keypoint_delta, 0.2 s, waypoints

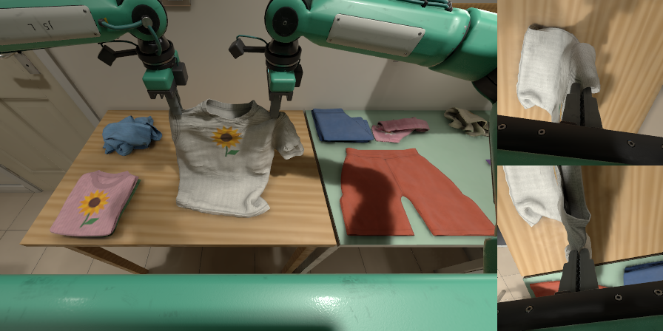R 65 323 415, -1 100 5, 0 -5 100, 2. L -180 323 421, -1 100 6, -1 -6 100, 2. Base. Head 0 53. Camera 592, 0 80 60, 100 0 0

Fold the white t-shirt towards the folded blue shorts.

R500522519501501512502500503 L499522518501499504501500513 B499500500 E499500
